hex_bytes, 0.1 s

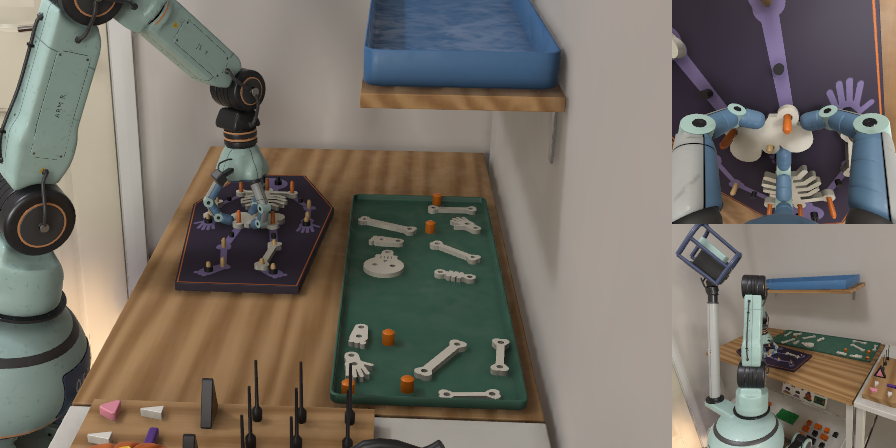R -161 728 1753, 3 100 -3, -62 5 78, 43, tips 0 -31 134, 25 13 132, -26 14 132. Base. Camera 745, 0 38 92, 100 -1 0

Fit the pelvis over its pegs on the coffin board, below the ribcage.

800800800800800800B7F800800800800800800800800800800800800
